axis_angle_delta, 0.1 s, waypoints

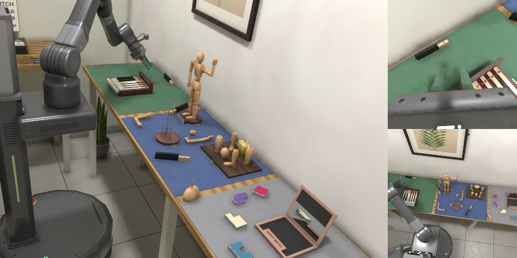R 589 324 104, 55 -31 -77, -51 -86 -1, 28. Base. Camera -211 -1418 799, 48 73 -48, 86 -49 13

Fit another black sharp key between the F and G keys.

position: 3.3 0.6 -0.8; rotation: -0.06 -0.05 -1.00 9.5
base: 0.0 0.1 0.0
